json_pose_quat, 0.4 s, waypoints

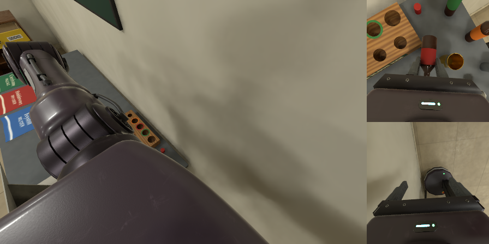R 154 -466 252, 0 0 -100, -100 0 0, 110. L 87 478 74, 38 -27 -88, -59 -81 0, 37. Base. Head 48 54. Camera 100 55 803, 40 43 -81, 74 -67 0
{"right": {"position": [0.154, -0.466, 0.252], "rotation": [0.002, 0.706, -0.708, 0.000], "gripper": 0.110}, "left": {"position": [0.087, 0.478, 0.074], "rotation": [0.073, 0.923, -0.300, 0.229], "gripper": 0.037}, "base": [0.000, 0.000, 0.000], "head": [0.830, 0.940]}

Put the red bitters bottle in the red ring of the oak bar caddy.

{"right": {"rotation": [0.001, 0.706, -0.708, 0.000]}, "left": {"position": [0.092, 0.485, 0.128], "rotation": [0.067, 0.921, -0.310, 0.227], "gripper": 0.031}}
